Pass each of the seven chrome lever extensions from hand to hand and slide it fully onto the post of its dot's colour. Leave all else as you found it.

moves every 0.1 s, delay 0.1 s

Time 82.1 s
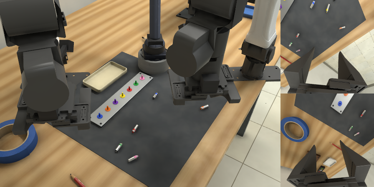C542 R462604347501600500600499507075 L530604366499600500600501505075

hold
R506502498501507499500 L496499498496502501500
R516505495501517498460 L490497494489506503460
R529511492503531496460 L480492493480511506460
R542516488505544495469 L469486495471517509465
R551521485507552494500 L461482497465521512500
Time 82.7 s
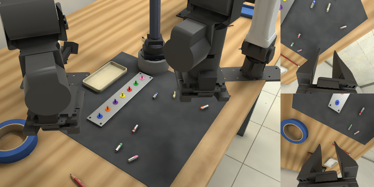C542 R464605347501600501600499499035 L529603367497600494600503501035

R556522484508556494500 L455481498461523514500
R557523483508558494500 L452482498460523515500
R557523482509558494500 L449484498459523516500
R555525481509556494500 L446485498458523517500
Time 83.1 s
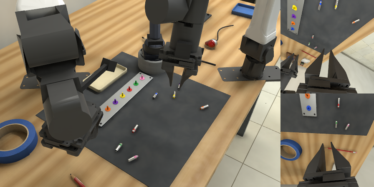C542 R477612344506600507590497456022 L518599371482593468597510477018

R553527482508552494500 L445486500457523518500
R544527486506541495500 L446489502459523518500
R532525491504527496500 L449492504461522517500
R520520494503515497500 L460496506469518514500
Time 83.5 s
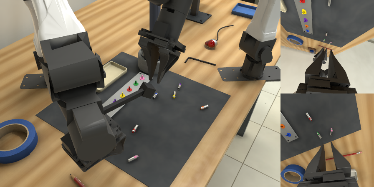C542 R491620341514598511561500421022 L506600377461575446586509450018

R510514497502508498500 L473501507479513510500
R505508499501504499500 L484499504487507507500
L490497501
hold
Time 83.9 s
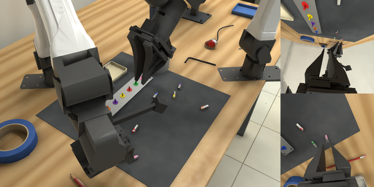C542 R495625340517598512551501414022 L499603381446559440576503435018

hold
hold
hold
hold
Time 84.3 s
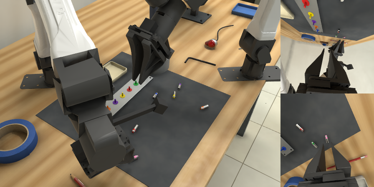C542 R495625340517598512551502414022 L497603381444556439575504434018

R502507496498501500500 L500498498
R502512494497501501500
R501515496498501501500
R500514498499501502500
R500510499
